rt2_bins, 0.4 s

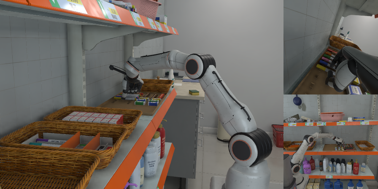R 689 -554 20, 30 -19 -93, 2 -98 21, 3, tips 24 49 154, 25 85 157, 9 62 105, -14 57 94, -30 55 85. Base. Camera 227 1009 357, 22 -96 -19, -97 -23 1

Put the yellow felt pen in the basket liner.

0 128 128 121 128 128 128 249 128 128 128 128 128 128 128 128 128 128 128 128 128 128 128 128 128 128
